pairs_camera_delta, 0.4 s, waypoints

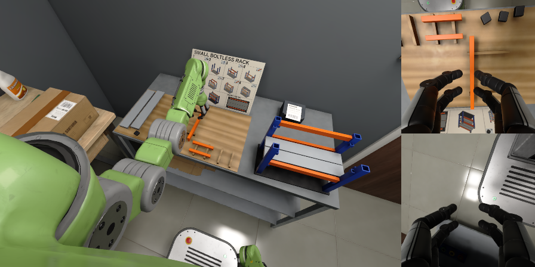R 250 660 891, 19 63 76, -98 9 17, 40, tips 18 -28 147, 18 28 147, -18 28 147, -18 -28 147. L -17 -101 877, 0 58 82, -91 -34 24, 20, tips 18 18 147, 18 -18 147, -18 -18 146, -18 19 147. Base. Head 20 55. Camera 1625, 0 -57 -82

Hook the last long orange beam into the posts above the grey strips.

R: position x=+0 y=+0 z=+0 grip=+1 thumb thumb_x=+0 thumb_y=+0 thumb_z=+1 index index_x=+0 index_y=+0 index_z=+0 middle middle_x=+0 middle_y=+0 middle_z=+0 ring ring_x=+0 ring_y=+0 ring_z=+0 | L: position x=-11 y=+13 z=+27 rotation rx=-0.1 ry=-1.7 rz=-2.5 grip=-1 thumb thumb_x=+0 thumb_y=+0 thumb_z=-1 index index_x=+0 index_y=+0 index_z=+0 middle middle_x=+0 middle_y=+0 middle_z=+0 ring ring_x=+0 ring_y=+0 ring_z=-1 | base forward=+0 left=+0 turn_left=+0.0
